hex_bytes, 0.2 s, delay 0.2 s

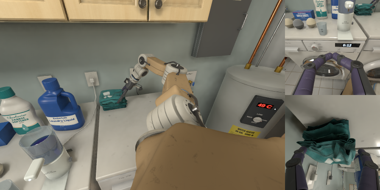R -147 413 672, -60 80 10, -6 8 -100, 126, tips 0 -73 146, 0 73 147. L -313 439 -39, -32 41 85, 93 0 36, 0, tips 0 7 145, 0 -7 146. Base. Head -75 32. Camera 500, 0 52 85, 100 0 0

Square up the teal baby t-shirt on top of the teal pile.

8047F680C800800800000800800800800800800800800800800800800FFF8008008008007F4800800800800800800
